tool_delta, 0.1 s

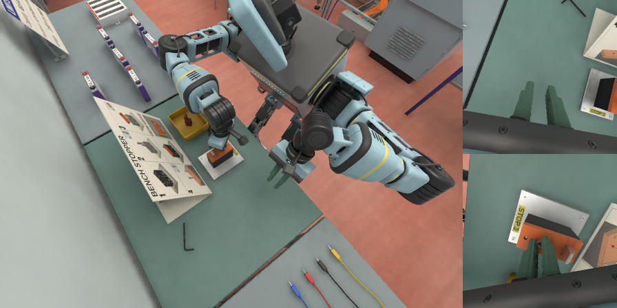R -40 712 359, 0 100 -1, -36 -1 -93, 8. L 120 619 196, -35 89 -30, -67 -1 74, 20. Base. Camera 810, -1 91 42, 100 1 0

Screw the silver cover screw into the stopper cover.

R499499501500500558493 L500500500 B500500500
